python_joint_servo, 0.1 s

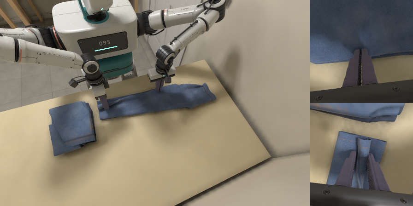R joints 135 20 -122 135 -77 55 12, 311 -82 815, 18 0 -98, -98 0 -18, 24. L joints -48 126 52 137 105 -72 73, 307 216 811, 0 0 -100, 0 -100 0, 4. Torso joints 211. Base. Camera 704 -29 1521, -40 24 -89, 37 93 9
right.servo_j([2.364, 0.341, -2.122, 2.363, -1.337, 0.965, 0.216])
right.gripper.move(0.024)
left.servo_j([-0.837, 2.191, 0.907, 2.392, 1.830, -1.260, 1.265])
left.gripper.move(0.004)
torso.move(0.211)
base.move(0.000, 0.000, 0.000)

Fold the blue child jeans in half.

right.servo_j([2.359, 0.349, -2.112, 2.368, -1.319, 0.966, 0.209])
left.servo_j([-0.837, 2.192, 0.908, 2.392, 1.830, -1.260, 1.266])
left.gripper.move(0.007)
